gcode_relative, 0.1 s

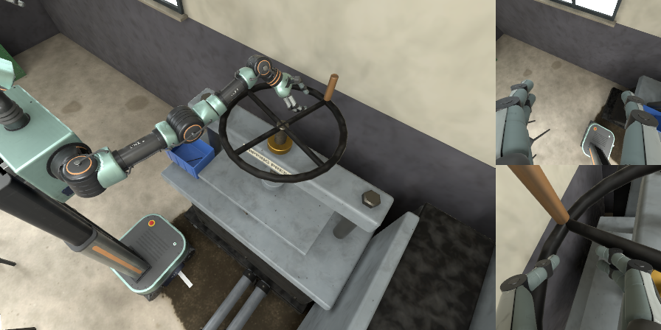R 794 -521 493, 47 -59 -66, -88 -36 -30, 55, tips 0 -37 146, 12 34 148, -12 36 146. L 305 486 741, 56 29 -77, 41 -91 -4, 126, tips 0 75 145, 12 -74 147, -12 -74 147. Camera 66 -825 1247, 41 33 -85, 62 -78 0

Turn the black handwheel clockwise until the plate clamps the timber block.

T1 G91 G1 X-5.3 Y-18.6 Z-0.2 A-0.1 B0.8 C1.1 S54.9
T2 G91 G1 X-0.9 Y0.1 Z0.3
